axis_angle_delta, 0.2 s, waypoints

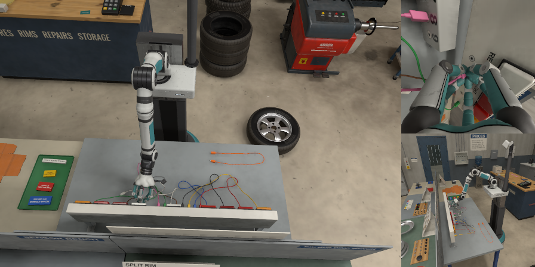R 741 -25 1018, 78 -12 -61, 40 -65 64, 5, tips 0 -16 145, 7 -6 141, 5 4 139, -5 8 141, -15 3 143. Base. Camera 1194 247 2393, -55 1 -84, -4 100 4

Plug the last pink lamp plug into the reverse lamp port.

position: 0.8 0.0 0.0; rotation: -0.08 0.20 0.98 0.5; gripper: 0.1; thumb: 0.0 2.0 -1.3; index: -1.5 1.0 -1.3; middle: -1.0 -1.1 -1.1; ring: 1.0 -1.5 -1.2; little: 2.7 -1.0 -1.7
base: 0.0 0.0 0.0
